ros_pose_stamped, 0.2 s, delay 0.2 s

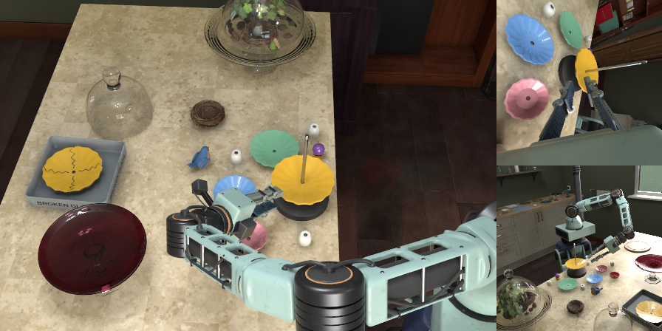R 447 -145 100, -39 -77 -51, -29 -42 86, 26. Base. Camera 304 624 1143, 16 -62 -77, -97 -24 0
pose: {position: {x: 0.4471, y: -0.1451, z: 0.0996}, orientation: {x: 0.838, y: -0.231, z: -0.100, w: 0.484}}
gripper: {position: 0.0260}
base: {forward: 0.0000, left: 0.0000, turn_left: 0.000}

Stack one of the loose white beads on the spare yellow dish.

pose: {position: {x: 0.4359, y: -0.1421, z: 0.1128}, orientation: {x: 0.892, y: -0.258, z: -0.032, w: 0.369}}
gripper: {position: 0.0440}
